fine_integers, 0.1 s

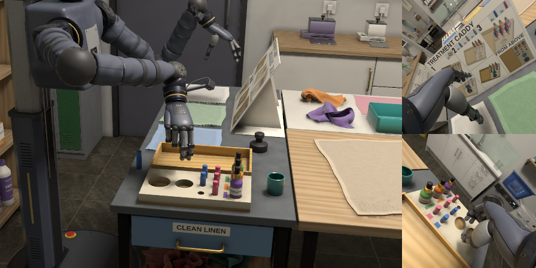R 485 -389 104, 1 -8 -100, 32 -95 8, 31, tips 15 24 124, 24 70 125, 6 70 125, -10 40 66, -21 39 60. L 531 302 200, 0 0 -100, -100 0 0, 96, tips 15 12 123, 21 -106 124, 4 -106 125, -13 -107 122, -28 -104 102. Base. Camera 656 -1675 689, -9 92 -38, 99 11 4
48501,-38883,10382,30206,4920,-27,3103,1480,2389,12403,2414,6980,12532,638,7004,12508,-976,4041,6589,-2140,3863,5963,53101,30213,19991,22205,-22205,-6,9600,1510,1202,12308,2108,-10567,12423,402,-10620,12530,-1250,-10691,12154,-2810,-10438,10221,0,0,0

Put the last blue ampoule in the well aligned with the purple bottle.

45748,-37101,10094,30259,4525,-62,3124,1494,2372,12404,2412,6988,12530,635,7012,12505,-978,4042,6596,-2101,3868,5935,53119,30205,20011,22209,-22209,1,9600,1510,1202,12308,2108,-10567,12423,402,-10620,12530,-1250,-10691,12154,-2810,-10438,10221,1,0,-5
